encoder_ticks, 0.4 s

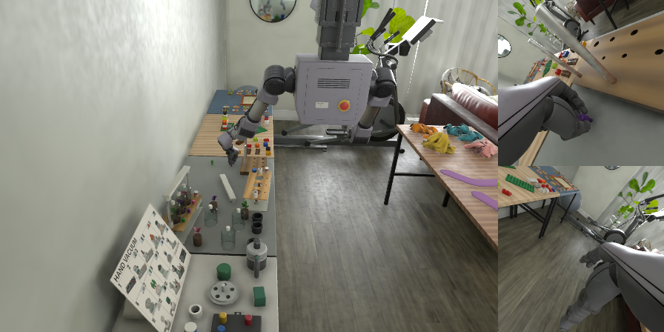R joints 24 -3 76 -3 -62 1, 620 -250 203, 0 0 -100, 100 0 0, 96, tips 15 -12 123, 26 105 124, 5 106 125, -16 106 122, -40 102 103. L joints 24 22 41 53 -38 -71, 531 462 32, 10 18 -98, -87 49 0, 11, tips 16 -33 124, 22 -60 125, 5 -58 125, -11 -40 66, -27 -38 60. Torso joints 688. Base. Camera -1537 257 1092, 89 4 -46, 5 -100 1
2315,2018,2910,2015,1339,2057,96,15,-12,123,26,105,124,5,106,125,-16,106,122,-40,102,103,2317,2295,2514,2655,1615,1237,11,16,-33,124,22,-60,125,5,-58,125,-11,-40,66,-27,-38,60,688,0,0,2048

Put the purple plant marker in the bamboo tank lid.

2315,2018,2911,2015,1339,2057,96,15,-12,123,26,105,124,5,106,125,-16,106,122,-40,102,103,2288,2300,2582,2623,1593,1292,0,15,-38,123,21,-57,125,5,-55,124,-11,-40,65,-27,-38,59,688,0,0,2048
